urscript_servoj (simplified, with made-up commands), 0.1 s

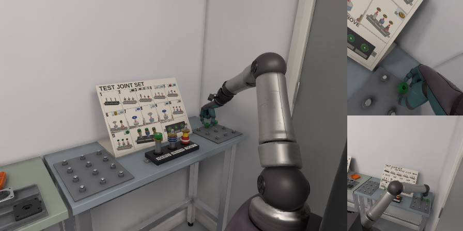R joints 53 40 7 72 26 41 -53, 539 -418 17, 0 0 -100, 98 -19 -1, 26, tips 15 18 124, 15 76 125, 7 44 74, -10 40 66, -21 39 59. Torso joints 487. Base. Camera -28 547 428, 61 -73 -32, -76 -64 3
servoj([0.9230, 0.6988, 0.1279, 1.2541, 0.4553, 0.7192, -0.9284])
rq_move(185)
set_thumb([0.015, 0.018, 0.124])
set_index([0.015, 0.076, 0.125])
set_middle([0.007, 0.044, 0.074])
set_ring([-0.010, 0.040, 0.066])
set_little([-0.021, 0.039, 0.059])
set_torso([0.487])
set_base([0.000, 0.000, 0.0000])

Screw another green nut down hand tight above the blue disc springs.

servoj([0.9221, 0.6982, 0.1279, 1.2551, 0.4549, 0.7187, -0.9276])
rq_move(199)
set_thumb([0.016, 0.024, 0.124])
set_index([0.015, 0.071, 0.125])
set_ring([-0.010, 0.040, 0.065])
set_base([0.000, 0.000, -0.0002])
